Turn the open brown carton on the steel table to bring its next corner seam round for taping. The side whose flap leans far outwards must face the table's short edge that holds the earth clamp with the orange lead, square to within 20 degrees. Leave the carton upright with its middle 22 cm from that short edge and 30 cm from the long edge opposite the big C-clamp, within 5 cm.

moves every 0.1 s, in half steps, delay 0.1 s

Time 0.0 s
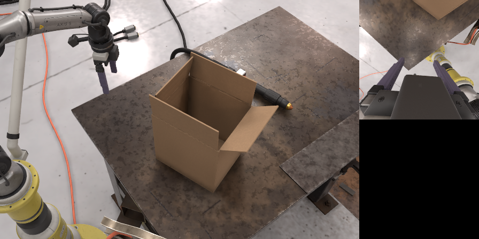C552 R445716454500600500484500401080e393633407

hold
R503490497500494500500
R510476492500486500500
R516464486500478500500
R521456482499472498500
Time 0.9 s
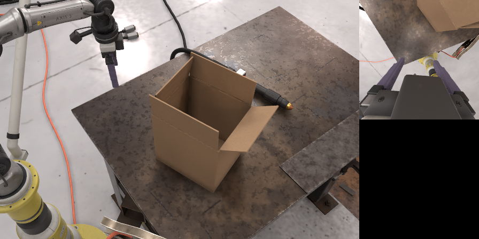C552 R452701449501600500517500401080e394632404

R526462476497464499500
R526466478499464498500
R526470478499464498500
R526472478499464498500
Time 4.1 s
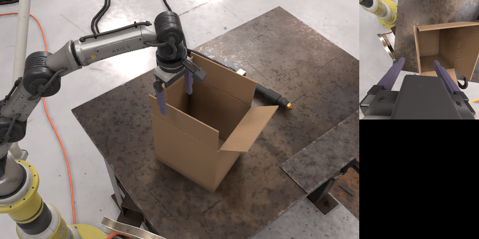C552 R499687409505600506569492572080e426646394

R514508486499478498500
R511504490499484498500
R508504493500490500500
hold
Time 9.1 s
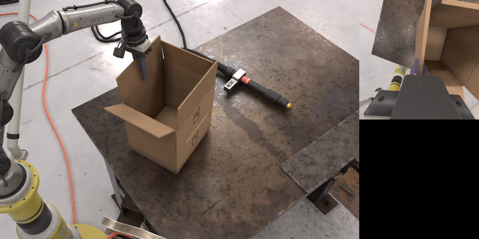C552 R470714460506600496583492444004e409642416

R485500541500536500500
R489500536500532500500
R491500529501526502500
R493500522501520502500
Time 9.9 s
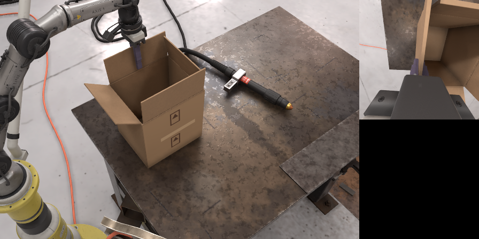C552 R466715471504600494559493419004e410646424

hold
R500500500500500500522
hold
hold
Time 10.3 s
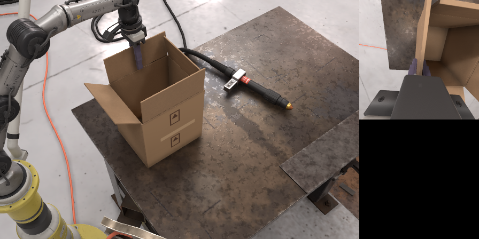C552 R466715471505600494559493419018e410646424

hold
R500488500500502500540
R498466501500502500540
R497442503500500500540
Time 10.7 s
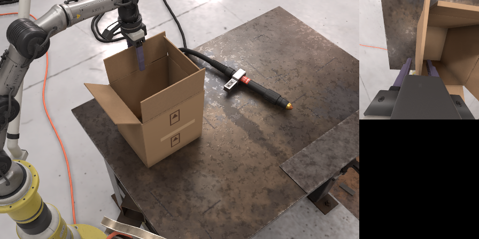C552 R466713471505600494558493419047e410646424

R497426503
R494416500
R489414498
R481420490
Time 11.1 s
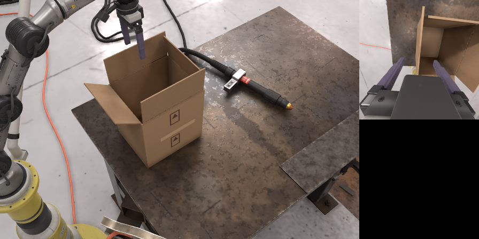C552 R465696471505600495558493419080e410645425

R474432481
R471448476
R472466476
R481482481
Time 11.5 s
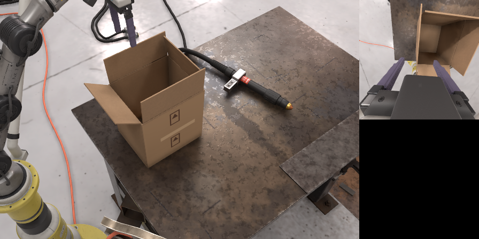C552 R459682467505600495558493419080e407643423

R491494493
hold
hold
hold
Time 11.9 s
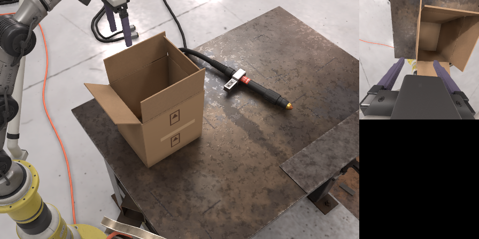C552 R457680465505600494558493419080e405640420

hold
hold
hold
hold
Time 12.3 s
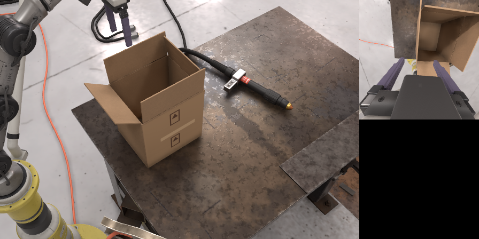C552 R457680466505600494558493419080e405640420

hold
hold
hold
hold
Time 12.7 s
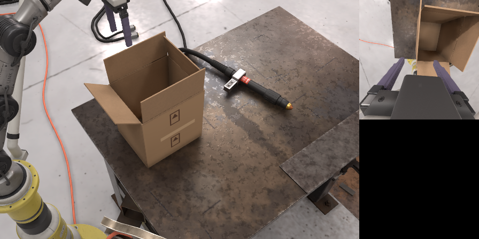C552 R457680466505600494558493419080e405640420

done
